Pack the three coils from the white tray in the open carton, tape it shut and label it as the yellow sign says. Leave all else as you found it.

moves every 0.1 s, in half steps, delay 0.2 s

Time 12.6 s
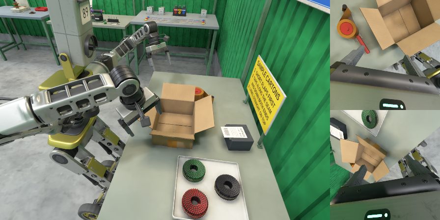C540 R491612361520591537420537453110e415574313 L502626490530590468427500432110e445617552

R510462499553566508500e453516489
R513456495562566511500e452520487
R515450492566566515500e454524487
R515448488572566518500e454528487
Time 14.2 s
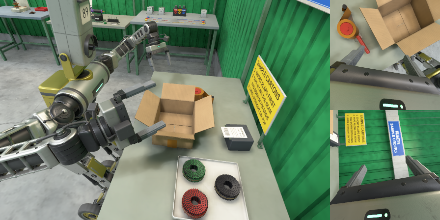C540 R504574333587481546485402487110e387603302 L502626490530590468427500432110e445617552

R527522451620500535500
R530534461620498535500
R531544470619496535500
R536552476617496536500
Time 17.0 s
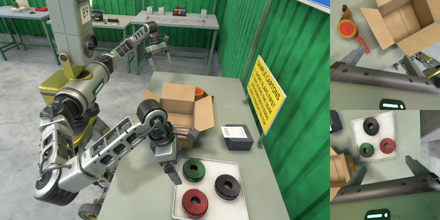C540 R518630331533594501499501400110e443614305 L502626490530590468427500432110e446618552

R499510506499492506500
hold
hold
hold
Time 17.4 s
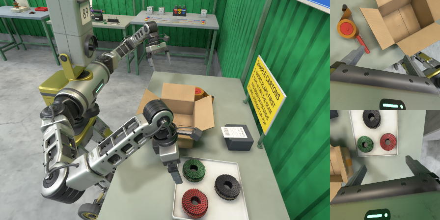C540 R518632333528596501505500400110e445615306 L502626490530590468427500432110e446618552

R505510506500498502496
R513524513499496506484
R525544525497492510500
R534562537497488512487
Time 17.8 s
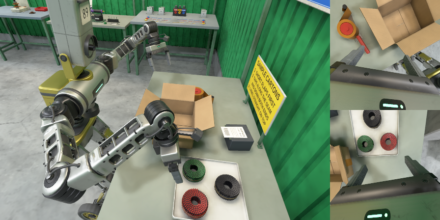C540 R519634334526597502507500400094e447615307 L502626490530590468427500432110e446618552

R541572542498484514500
R543576544498484516487
R543576546496484517500
R543576544496486517488
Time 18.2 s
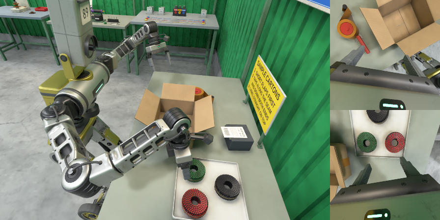C540 R527649342515599502517499401068e457619314 L502626490530590468427500432110e446618552

R541572542498486514500
R538566538498486514496
R529550529497490510500
R518532520499494506500
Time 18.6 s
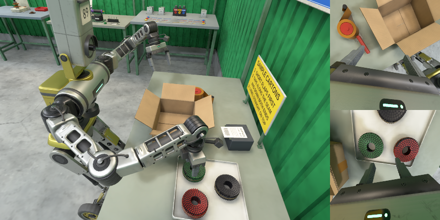C540 R536664351503600501528500404052e469624326 L502626490530590468427500432110e446618552

R509514509 L500500500
hold
hold
hold
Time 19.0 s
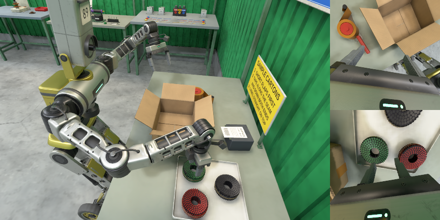C540 R539669354500600500530500405052e472625330 L502626490530590468427500432110e446618552

R506512501
R513526507
R521546512
R524558514
R517556508
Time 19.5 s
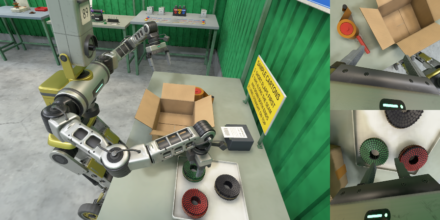C540 R540672355500600500530500405052e473627333 L502626490530590468427500432110e446618552

R506546503e503512508
R502536500
R500530498
R500518500
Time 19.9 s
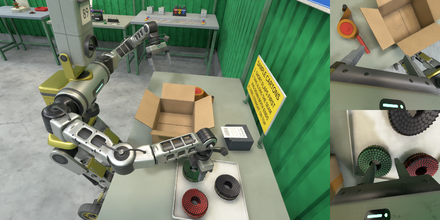C540 R543684357500600500530500405052e474630336 L502626490530590468427500432110e446618552

R500508500
hold
R500500500500500500460
R500500500500500500460
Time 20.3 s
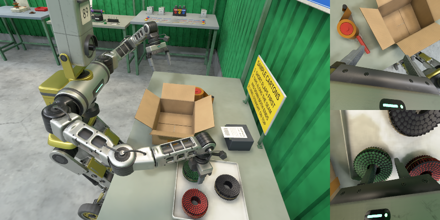C540 R543687356500600500530500405052e474632336 L502626490530590468427500432110e446618552

R500500500500500500462
hold
hold
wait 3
R500482500
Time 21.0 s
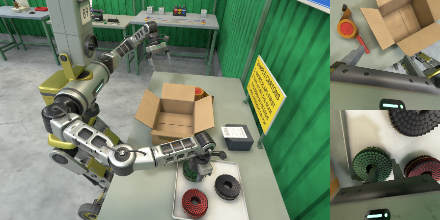C540 R543687356500600500530500405034e474632336 L502626490530590468427500432110e446618552

R500462498500498500500
R501430494
R503406490502496500500
R502392486502494500500
R502390482500494500500
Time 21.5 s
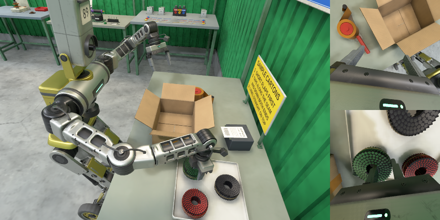C540 R544677355500600500531500405034e475626335 L502626490530590468427500432110e446618552

R504390481500496500500
R502392486500494500500
R494398505500492500500
R485410532500490500500e502448516
